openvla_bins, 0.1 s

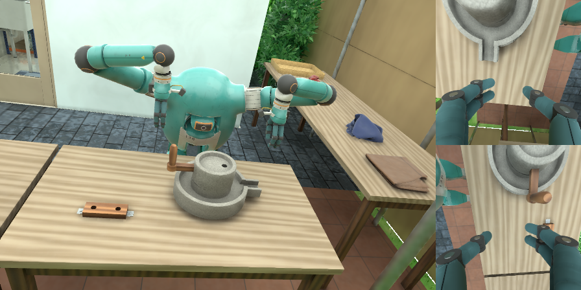R -213 -96 1080, -14 86 49, 10 51 -86, 55, tips 0 -37 145, 12 36 146, -12 35 147. L 210 -20 1164, -17 85 51, -15 -53 83, 46, tips 0 33 145, 12 -30 146, -12 -31 147. Base. Camera 778, 17 -84 -51

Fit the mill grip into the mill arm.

done
